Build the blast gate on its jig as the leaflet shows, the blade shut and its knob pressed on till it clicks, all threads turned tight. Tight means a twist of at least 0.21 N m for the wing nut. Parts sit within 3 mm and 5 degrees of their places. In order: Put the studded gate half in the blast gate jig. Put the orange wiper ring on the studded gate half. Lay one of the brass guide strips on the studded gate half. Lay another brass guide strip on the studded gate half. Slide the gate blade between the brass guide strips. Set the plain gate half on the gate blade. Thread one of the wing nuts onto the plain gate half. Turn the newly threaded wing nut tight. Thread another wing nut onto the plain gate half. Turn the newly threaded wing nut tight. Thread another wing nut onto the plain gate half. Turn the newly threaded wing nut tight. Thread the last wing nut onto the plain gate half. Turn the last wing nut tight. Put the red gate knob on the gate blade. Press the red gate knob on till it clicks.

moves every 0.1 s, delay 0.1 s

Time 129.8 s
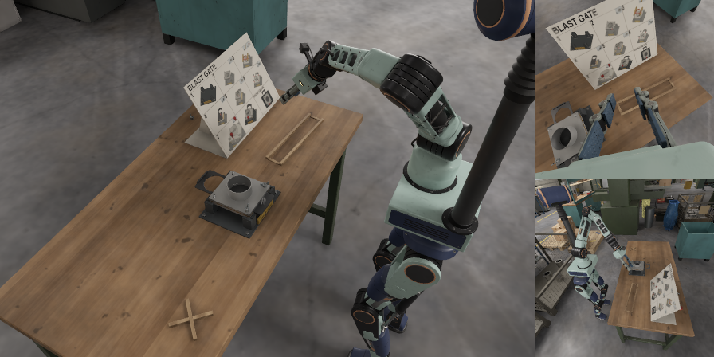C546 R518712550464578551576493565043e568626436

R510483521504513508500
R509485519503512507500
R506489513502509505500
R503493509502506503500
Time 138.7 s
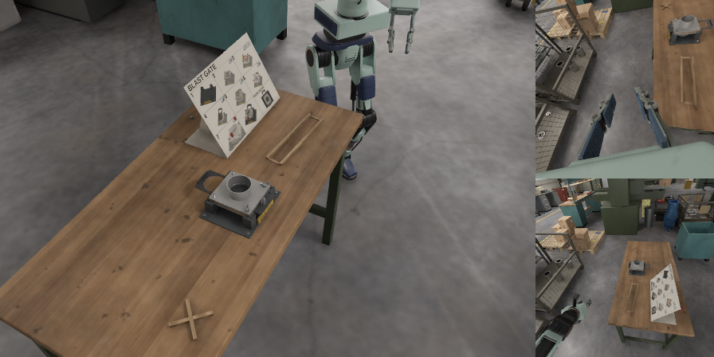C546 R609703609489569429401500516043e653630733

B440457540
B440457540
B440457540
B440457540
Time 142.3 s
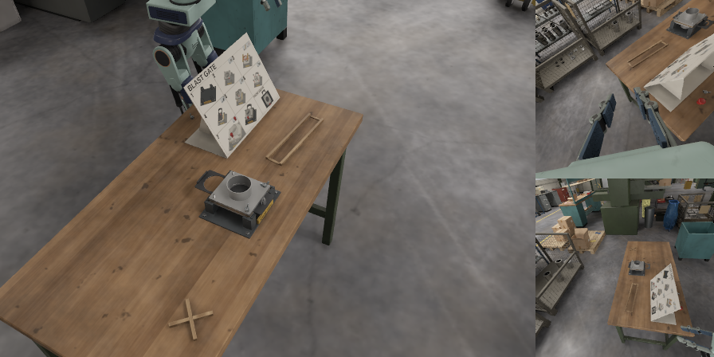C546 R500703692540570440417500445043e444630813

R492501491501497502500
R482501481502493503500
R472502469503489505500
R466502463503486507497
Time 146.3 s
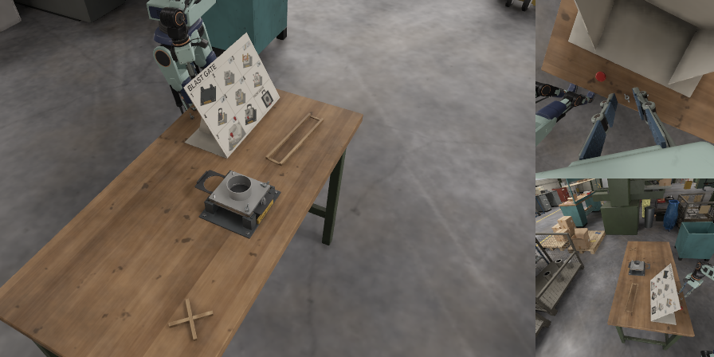C546 R425754627515599501521498402037e446650700

R490522498498486509500
R490528498498488508500
R493525499499491506500
R497517499499494504500
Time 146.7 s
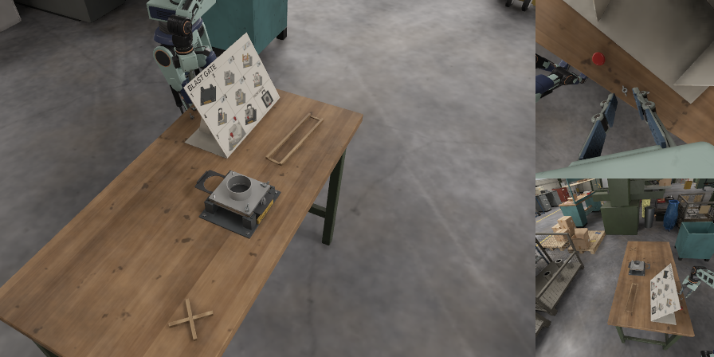C546 R421763626504600501539499408037e449655699

R499508500
hold
hold
hold
R500507500
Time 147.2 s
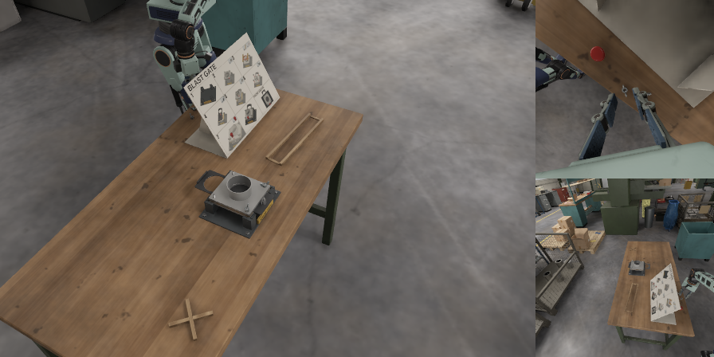C546 R420767626500600500544500410037e451658699

R499514500e502510496
R499517500
R500516500
R500515500
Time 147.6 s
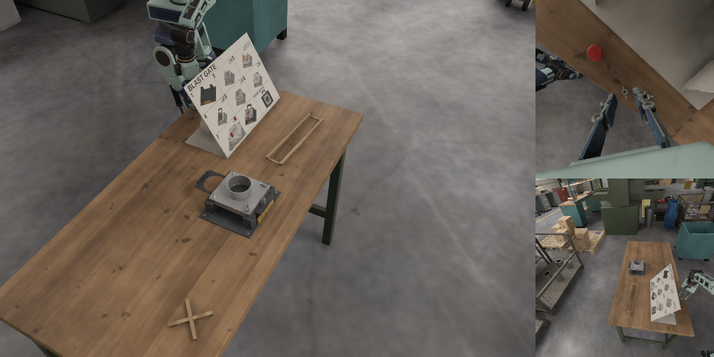C546 R420772626500600500544500410037e451661698

R500513500
R500508500
hold
hold
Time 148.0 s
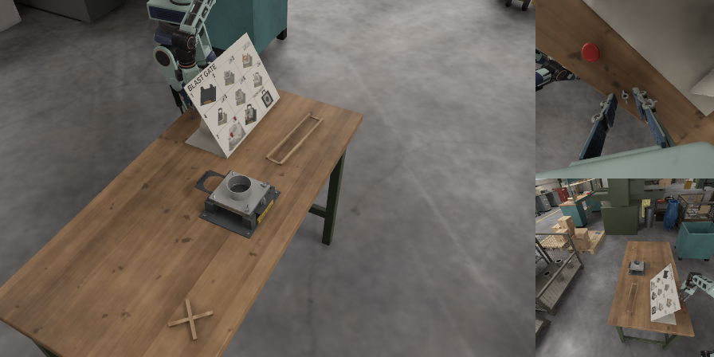C546 R420778626500600500544500410037e451664696

R500499500500500500463
hold
R500500500
hold
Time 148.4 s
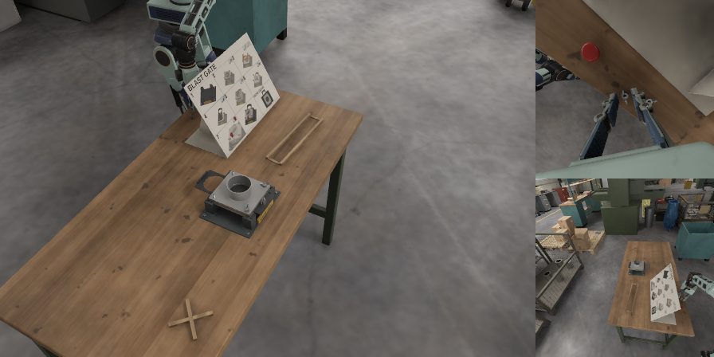C546 R420777626500600500544500410025e451664696

hold
hold
hold
hold
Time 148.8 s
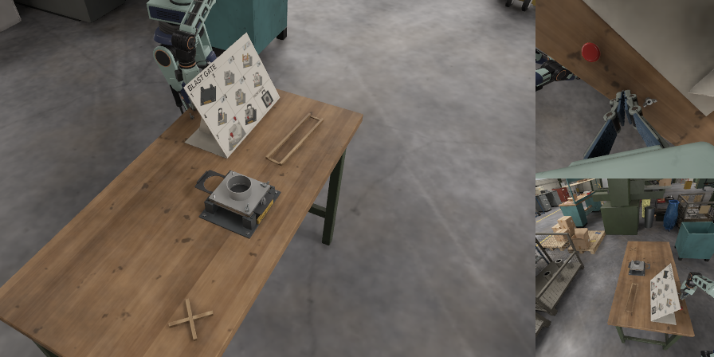C546 R420777626500600500544500410003e451664696

hold
hold
R500491500
R500481500
R500469500
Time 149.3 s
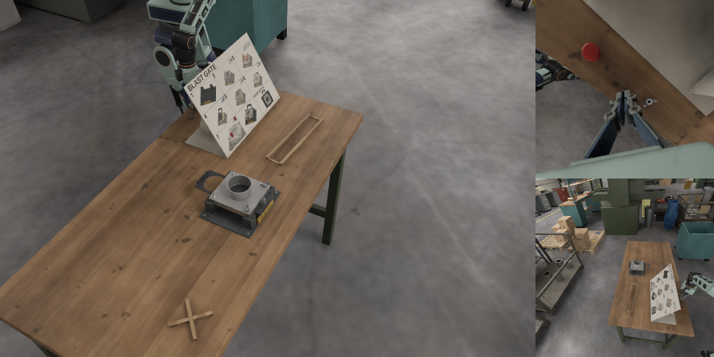C546 R420777626500600500544500410002e451663697

R500461500
R500456500
R500456501
R499459501
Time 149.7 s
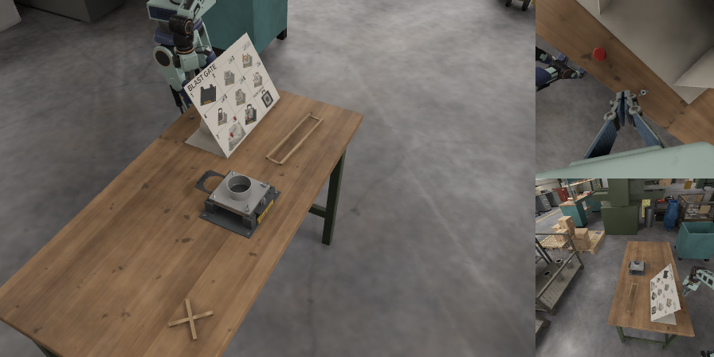C546 R420760626500600500544500410002e450654701

R499466501e499488508
R500476500
R500486499
R500494499
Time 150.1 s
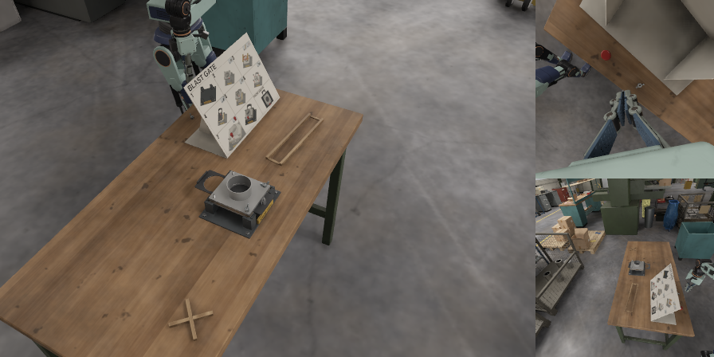C546 R419746626500600500544500410002e450648705

hold
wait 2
B500499500
B500497500
B500495500
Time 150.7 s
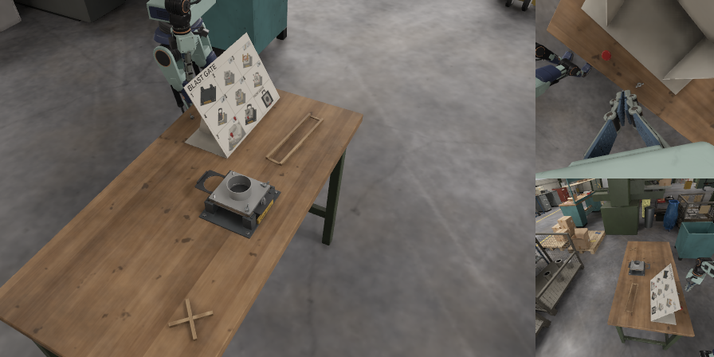C546 R420743626500600500544500410002e449647705

B500493500
B500492499
B500490499
B500488499
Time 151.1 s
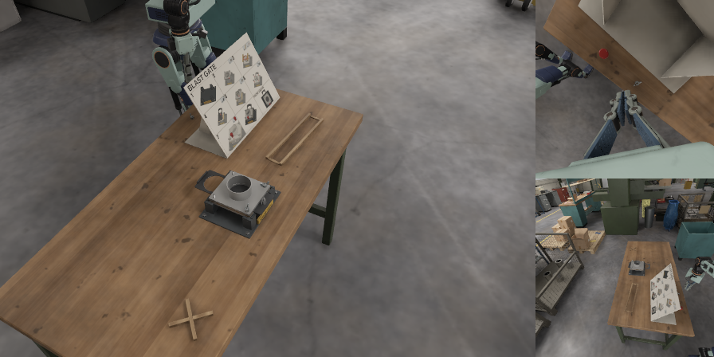C546 R418743623500600500544500410002e448647702

B500487499
B500485499
B500483499
B500481498
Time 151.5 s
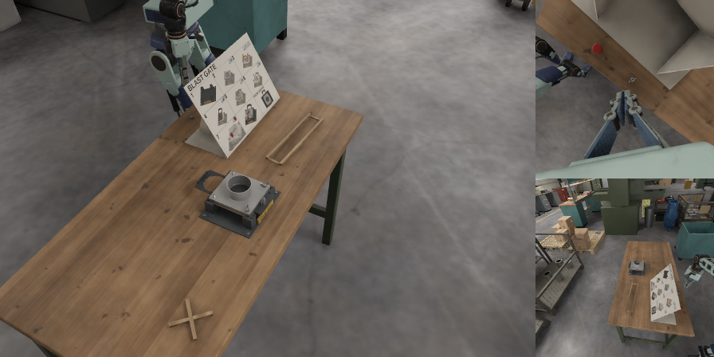C546 R416743618500600500544500410002e446647696

B500479498
B500478498
B500477498
B499475498
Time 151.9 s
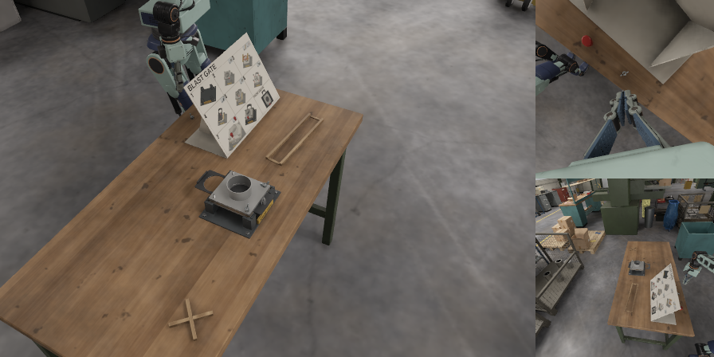C546 R412743609500600500543500410002e442647688

B499474498
B500472498
B501470498
B500469498
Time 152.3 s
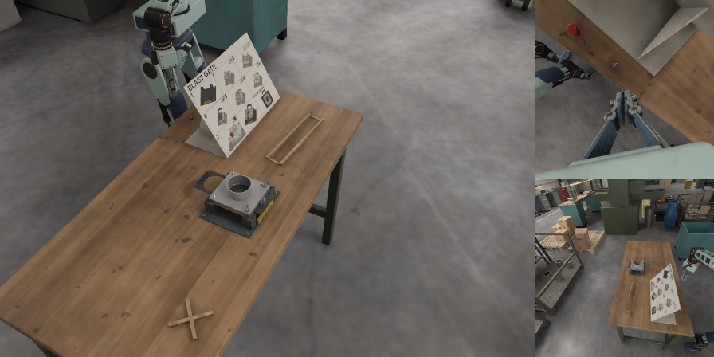C546 R406743599500600500543500410002e437647677

B500468498
B500467497
B500466497
B500466497
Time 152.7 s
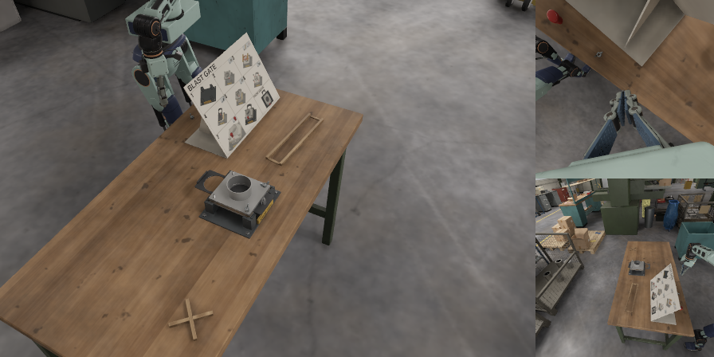C546 R400743586500600500542500409002e432647664

B500465497
B500464497
B500463497
B500462497
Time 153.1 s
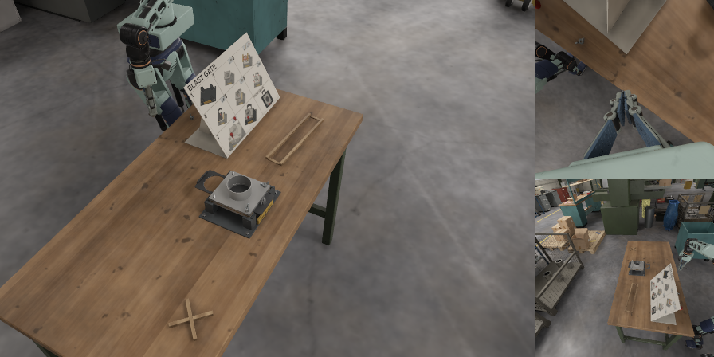C546 R392744571500600500541500409002e425647649

B500461497
B500460497
B500460497
B499460497
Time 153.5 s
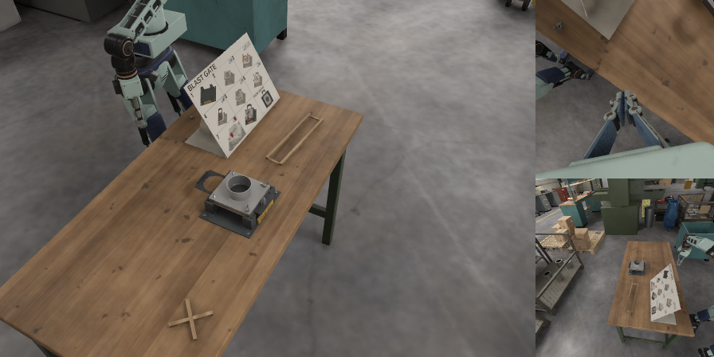C546 R384743555500600500540500408002e417647633

B499460497
B500459497
B500460497
B500460497
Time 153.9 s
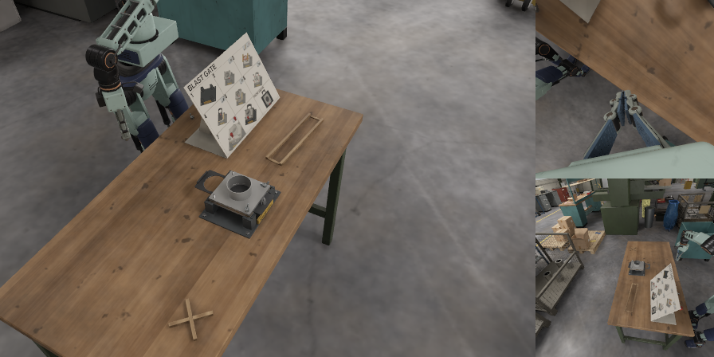C546 R375744539500600500539500408002e409647616

B500460497
B500459497
B500459497
B500460497
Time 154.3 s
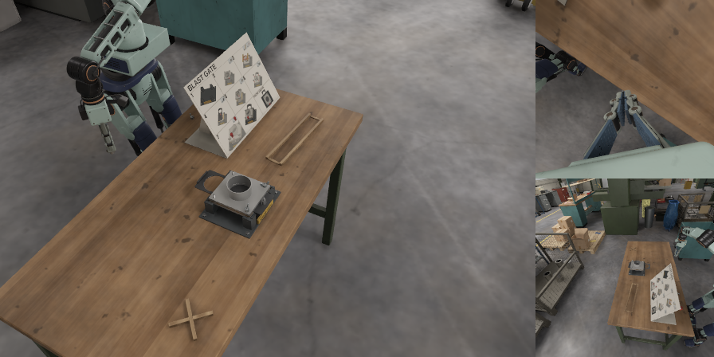C546 R368743525500600500539500408002e401647599

B500461497
B500462497
B500463497
B500462497
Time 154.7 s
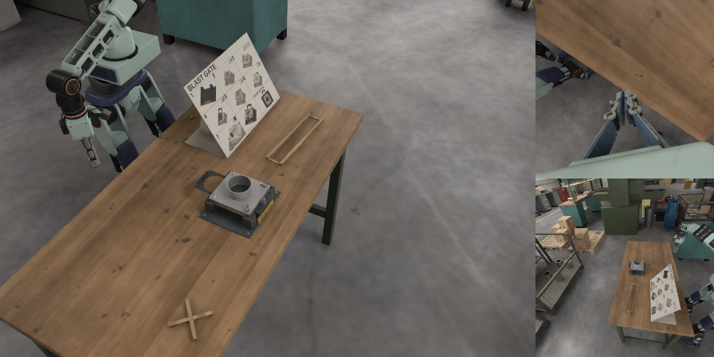C546 R358744507500600500538500407002e393647583

B500463497
B500465497
B500465497
B500465497
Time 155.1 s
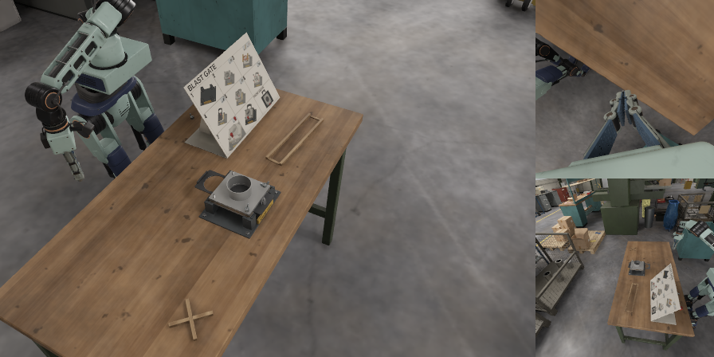C546 R350744492500600500537500407002e386647568

B500467497
B500468498
B500469498
B499470498
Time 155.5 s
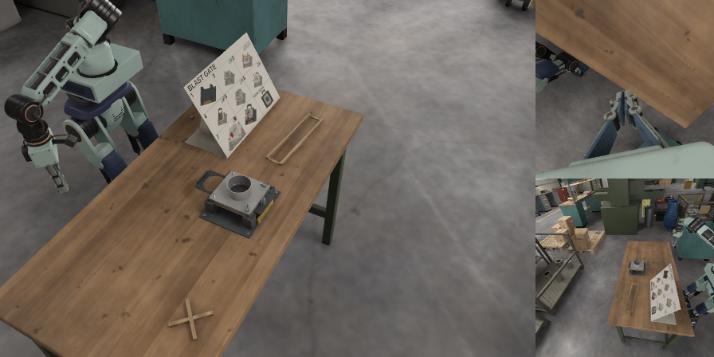C546 R342743479500600500536500407002e378647555

B499472497
B500473498
B501474498
B500476498
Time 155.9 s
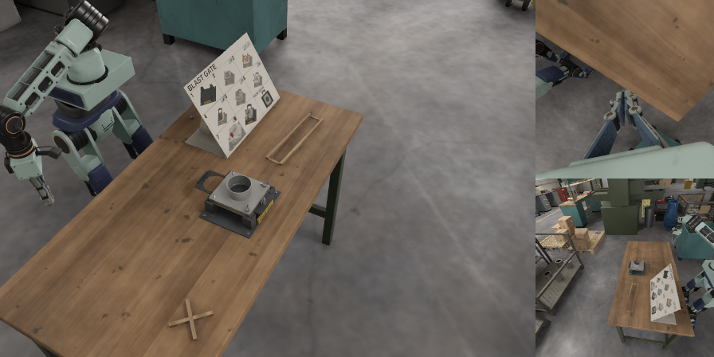C546 R336743469500600500535500407002e372647543

B500478498
B500480499
B500481499
B500482498
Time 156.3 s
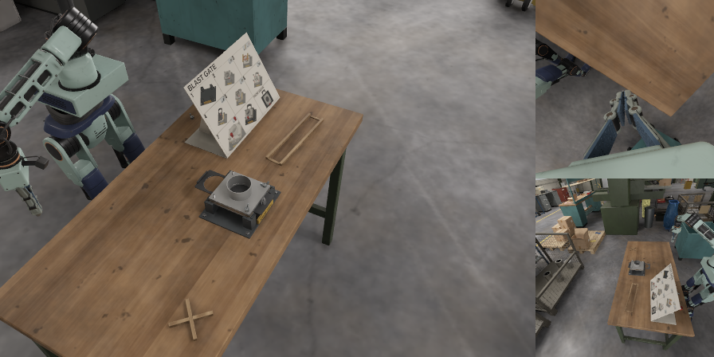C546 R330743459500600500535500406002e367647534

B500484498
B500486499
B500488499
B500490499
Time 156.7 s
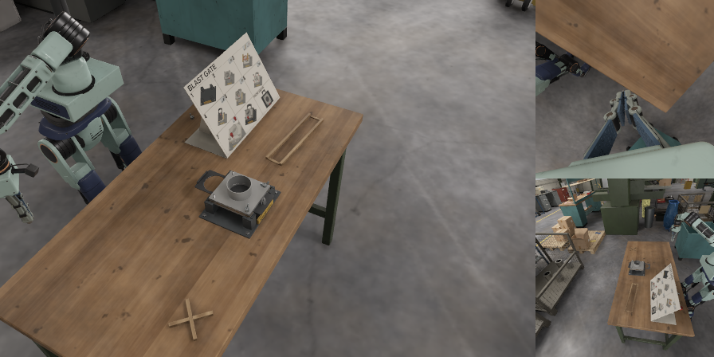C546 R326744452500600500535500406002e364647527

B500492500
B500493500
B500494500
hold
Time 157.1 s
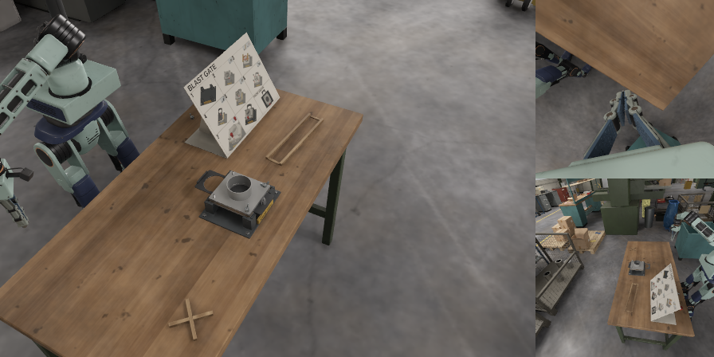C546 R324744449500600500534500406002e362647524

hold
hold
hold
hold
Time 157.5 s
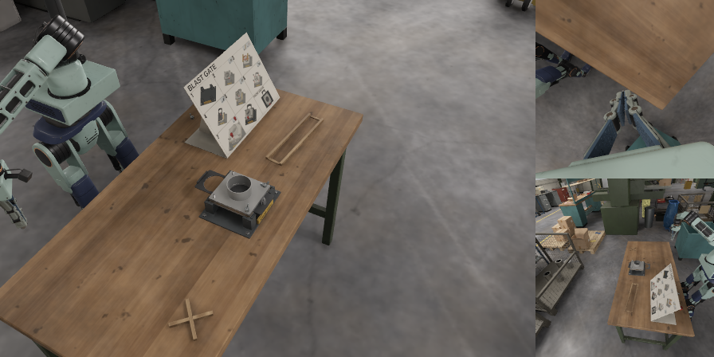C546 R324743448500600500534500406002e361647523

R510501504500497500500
R523502508500492500500
R537502512500488501500
R545502515500485501500
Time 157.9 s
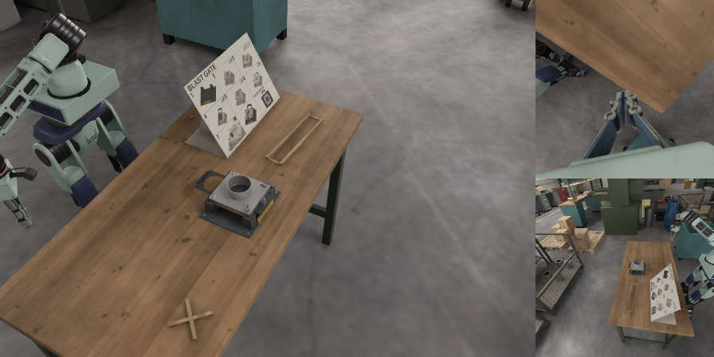C546 R328744450501600500540500408002e364646525

R549503517500484500500
R550504517500484499500
R550503517501483500500
R550503517501483500500
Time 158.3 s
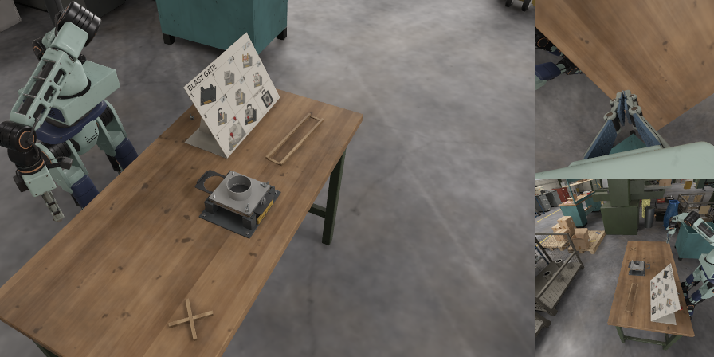C546 R349745456500600500560500420002e372643535

R552503517500483499500e517499521
R551504518500483499500
R550504518500483500500
R551503517500483500500
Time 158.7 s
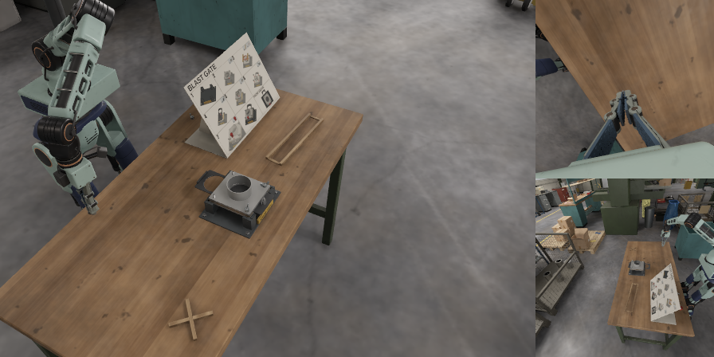C546 R371747464500600500579500438002e380642544

R550503517500484500500
R551503517500483499500
R550503517500483499500
R550503517500483499500
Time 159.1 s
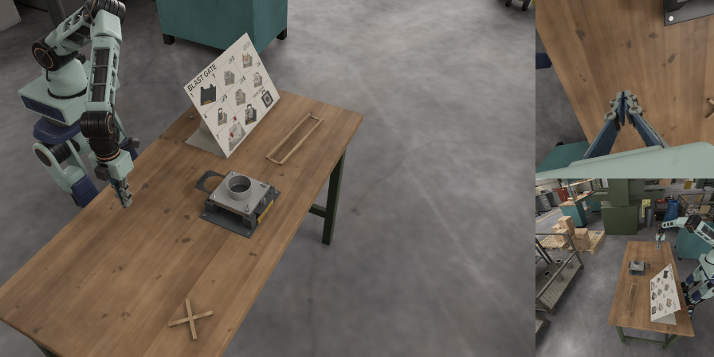C546 R393748471500600500592500460002e385643551

R550504517500483500500
R550504517500483500500
R550503518500484499500
R550503518500484499500
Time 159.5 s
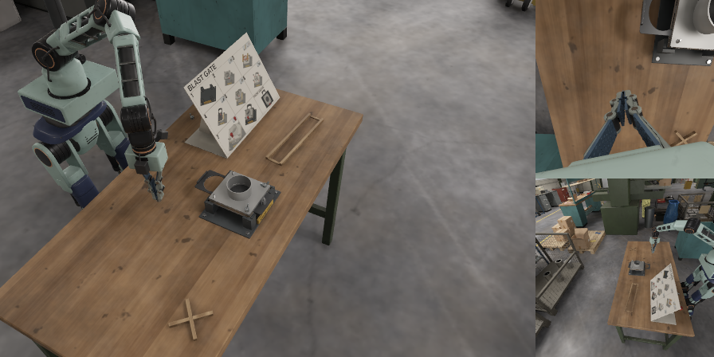C546 R413750477500600500598500482002e390647556

R550503517499483499500
R550503517499483499500
R549503517500484499500
R545503516500485500500
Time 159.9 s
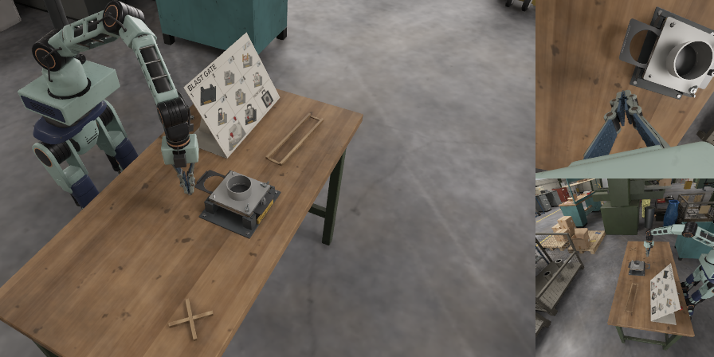C546 R437751485500600500599500511002e395654558

R532506510500489500500
R519507506500493499500
R509505503
hold
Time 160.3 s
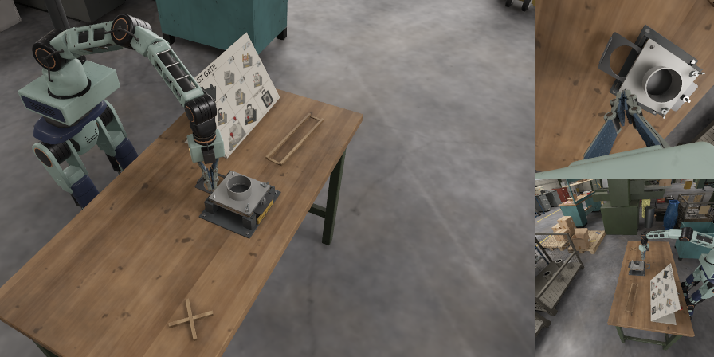C546 R451753490499600500596501527002e398662556

hold
hold
R498506498500500501500
R497512497
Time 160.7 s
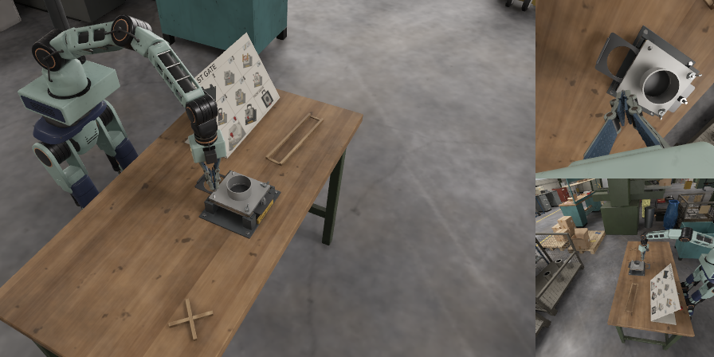C546 R453754490500600500596500529002e398662556

R497513497501500501500
R499511499
R500509500
R500509500
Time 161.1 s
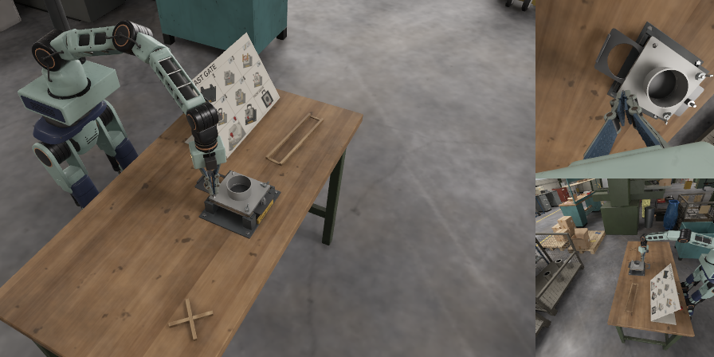C546 R452759490499600501596501529002e399665555

R500506500
hold
hold
R500504499500523500500
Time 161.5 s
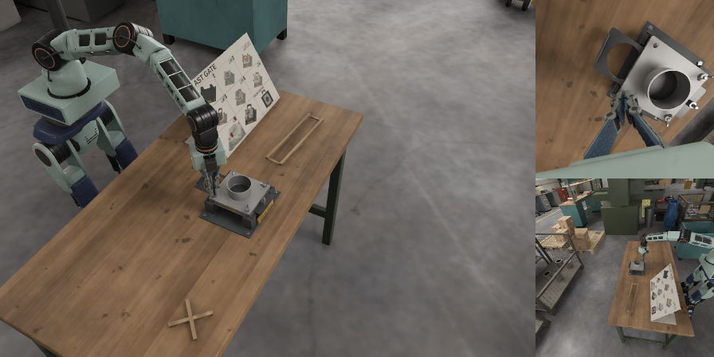C546 R452761490499600501596501529002e399666555

R500504499500546500500
R499504500500556501500
R499504500500557501500
R499504500500556501500
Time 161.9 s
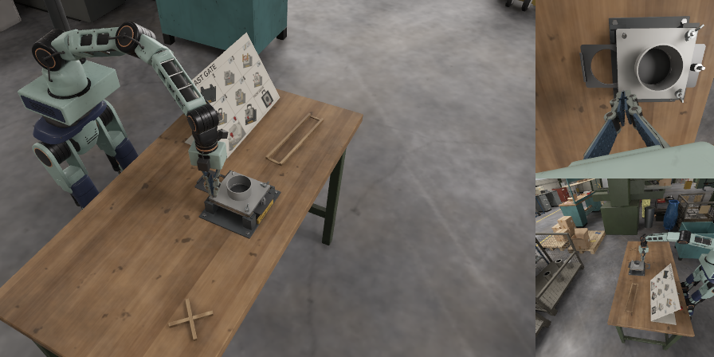C546 R452760490499600501594501465002e400668556

R499504500501556500500
R498504500501555500500
R498504500501556501500
R498504501501557501500
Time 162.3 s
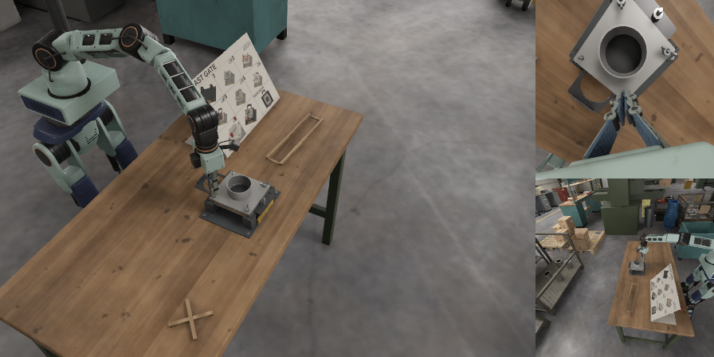C546 R453760489500600501537501407002e401670558

R498504501501556501500
R498504501501556501500
R498504502501549501537
R498504502500509501500
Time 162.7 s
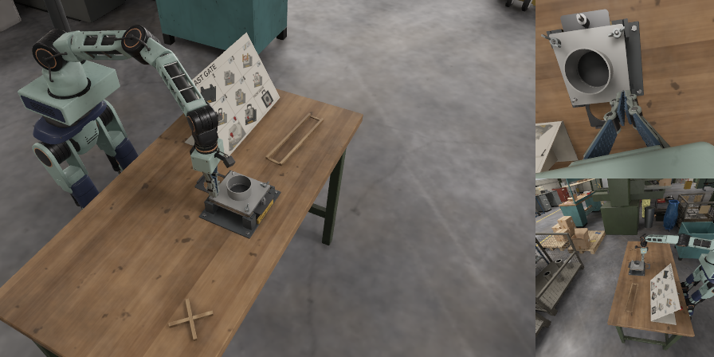C546 R453760489500600501457501410002e403673559

R498504502500468501500
R500502501500449500500
R500502499500445500500
R500500499500444500500
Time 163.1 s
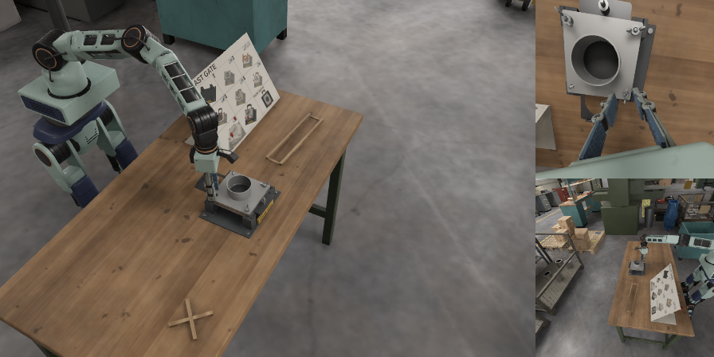C546 R452762490499600501500501400043e402672559

R500498500500444500500
R500499500500446500500
R500499500500445500500
R500499500500445500500
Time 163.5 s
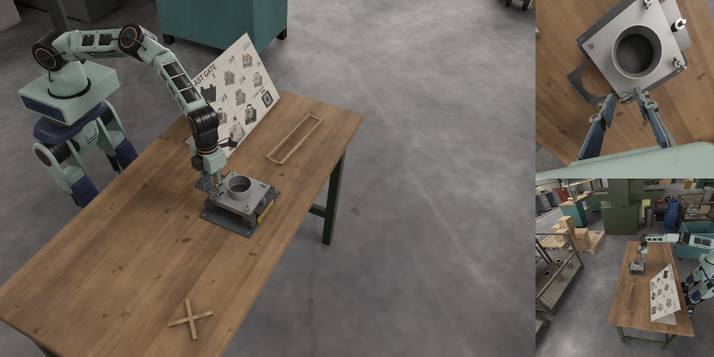C546 R452761490498600501575502434043e401670557

R500500500500446500460
R500500499500446500460
R500499499500452500460
R500500500500491500500
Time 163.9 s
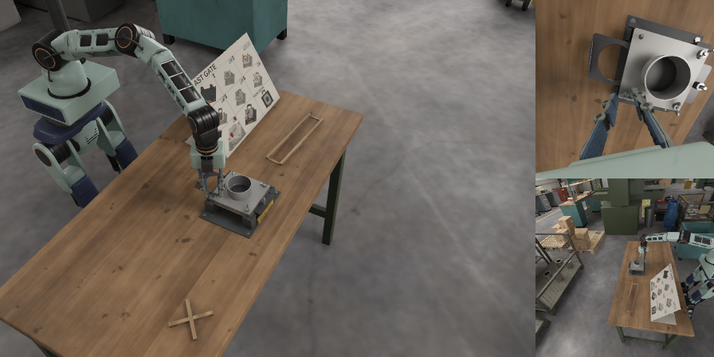C546 R452761490498600501599501510028e400668555

R499500501500533500500
R499500501500552500500
R499501501501556500500
R499501501501557500500
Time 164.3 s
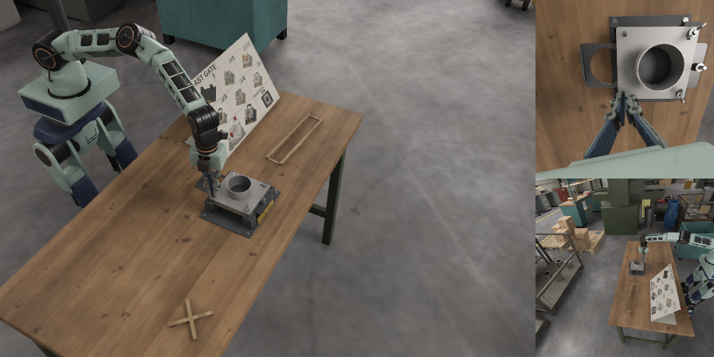C546 R452761489499600501594502465002e400668556

R499501501500555500500
R499501501500555500500
R500501501501556500500
R500501501501556500500
